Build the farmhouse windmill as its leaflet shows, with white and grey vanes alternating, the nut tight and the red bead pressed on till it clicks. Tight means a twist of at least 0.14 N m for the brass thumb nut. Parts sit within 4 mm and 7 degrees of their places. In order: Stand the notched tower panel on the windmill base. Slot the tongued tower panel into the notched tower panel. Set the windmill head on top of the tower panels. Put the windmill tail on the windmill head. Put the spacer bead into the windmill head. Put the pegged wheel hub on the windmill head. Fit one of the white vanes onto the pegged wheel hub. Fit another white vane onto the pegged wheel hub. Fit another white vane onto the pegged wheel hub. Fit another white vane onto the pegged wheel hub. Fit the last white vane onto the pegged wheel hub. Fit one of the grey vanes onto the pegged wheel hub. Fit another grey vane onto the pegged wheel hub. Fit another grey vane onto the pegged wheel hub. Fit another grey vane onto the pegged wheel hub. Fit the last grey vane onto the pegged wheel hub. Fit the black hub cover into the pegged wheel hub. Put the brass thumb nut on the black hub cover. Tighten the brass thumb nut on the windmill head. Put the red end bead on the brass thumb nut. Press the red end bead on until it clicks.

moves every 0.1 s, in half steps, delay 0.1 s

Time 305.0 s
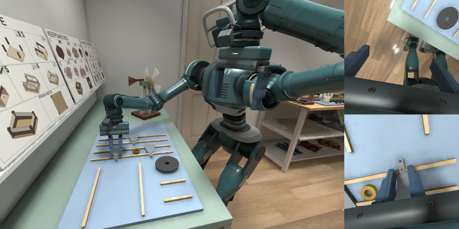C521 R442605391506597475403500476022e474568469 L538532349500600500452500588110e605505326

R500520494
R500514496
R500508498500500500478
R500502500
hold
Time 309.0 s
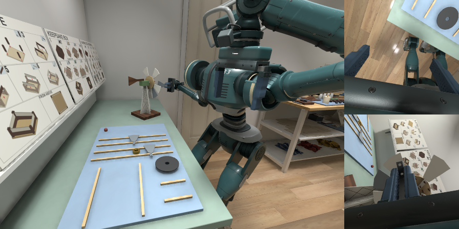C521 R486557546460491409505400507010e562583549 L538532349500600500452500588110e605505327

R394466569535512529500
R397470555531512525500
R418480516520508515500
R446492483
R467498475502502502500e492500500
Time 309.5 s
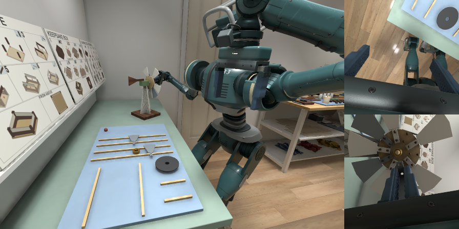C521 R459549559454507412529407478010e538574563 L538532349500600500452500588110e605504327

R479500481
R490500490
hold
hold
hold
R498502498498500498500
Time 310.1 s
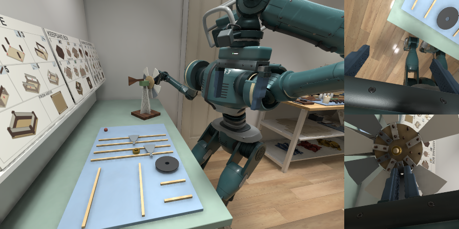C521 R456549556453507412529407477010e537574563 L538532349500600500452500588110e605504326

R494502496
R492502494496500496500
R490500494496500494500
R492500494
R494500496498500498500
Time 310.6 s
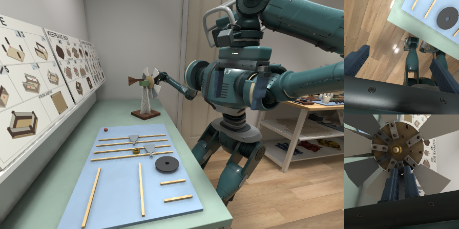C521 R454549554454506412526405480010e536574563 L538532349500600500452500588110e605504326

R496500496
R496500496
R498500494
R498500496
R496500498
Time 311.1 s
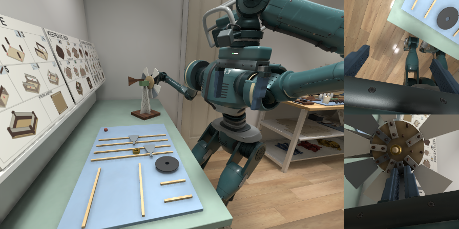C521 R453549553454506412525405481010e536574563 L538532349500600500452500588110e605504326

R496500498
hold
hold
hold
R498500498
R496500496
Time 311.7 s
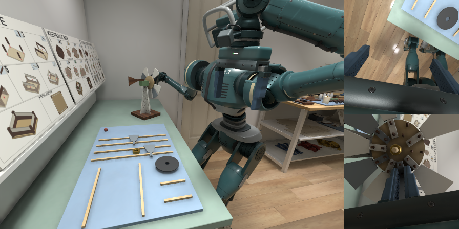C521 R452549553454506412525405481010e535575563 L538532349500600500452500588110e605504326

R494500492
R492500492498500498500
R494506496488498486500
R496512500475498473500
R498516502469498465500
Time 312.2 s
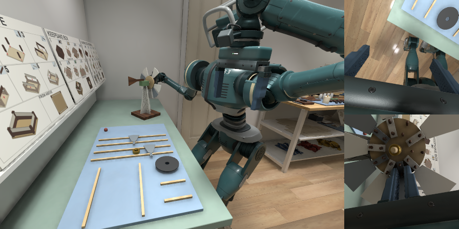C521 R451550551455504411519403487010e535575562 L538532349500600500452500588110e605504326

R498518500467498465500
R500516500467498465500e516500500
R500516498467500465500
R502514498473500471500
R502510500479500479500
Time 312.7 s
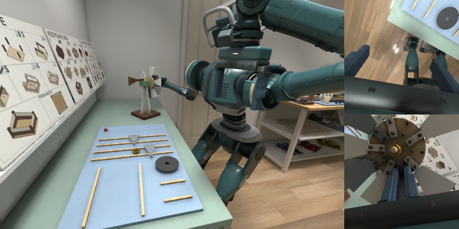C521 R451554551454492411486402516010e538575562 L538532349500600500452500588110e605505326

R500506500490498488500
R500502500498498496510
R500500500500500500507
hold
hold
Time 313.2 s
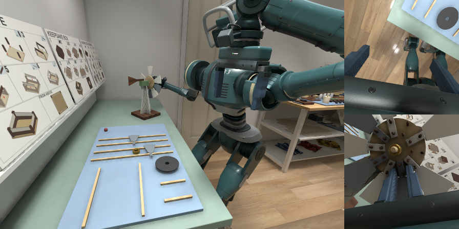C521 R451555551454489412478405523017e539576562 L538532349500600500452500588110e605505327

hold
R506500508
R514502516500500500505
R529506523500498498500
R541516521500496494500
